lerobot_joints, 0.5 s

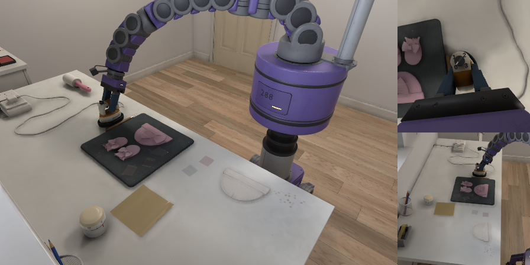R joints 51 28 -2 9 31 16 105, 599 -484 73, 45 7 -89, 15 -99 0, 37. Torso joints 129. Base. Camera 943 438 625, -54 -59 -60, -74 67 1
{"j1.pos": 51.0, "j2.pos": 28.4, "j3.pos": -1.6, "j4.pos": 8.9, "j5.pos": 30.9, "j6.pos": 15.8, "j7.pos": 104.9, "grip.pos": 40, "t1.pos": 129.5, "forward.pos": 0.0, "left.pos": 0.0, "turn_left.pos": 0.0}

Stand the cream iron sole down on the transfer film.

{"j1.pos": 49.7, "j2.pos": 25.4, "j3.pos": -1.2, "j4.pos": 11.7, "j5.pos": 32.2, "j6.pos": 15.2, "j7.pos": 103.7, "grip.pos": 0, "t1.pos": 129.5, "forward.pos": 0.0, "left.pos": 0.1, "turn_left.pos": 0.0}
